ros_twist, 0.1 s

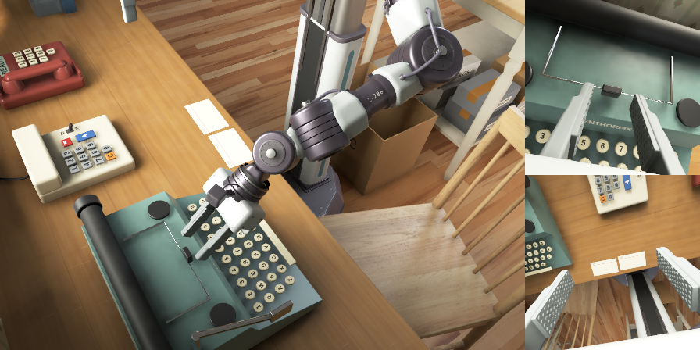R 529 92 1167, 0 0 -100, 0 -100 0, 104. L 589 479 910, 71 -1 -71, -1 -100 0, 44. Camera 755 868 1598, -40 -52 -76, -84 54 7

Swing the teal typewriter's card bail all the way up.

right_twist: {linear: {x: 0.000, y: 0.000, z: 0.000}, angular: {x: 0.00, y: 0.00, z: 0.00}}
right_gripper: {position: 0.104}
left_twist: {linear: {x: 0.051, y: 0.004, z: -0.045}, angular: {x: -0.01, y: 0.02, z: -0.01}}
left_gripper: {position: 0.036}
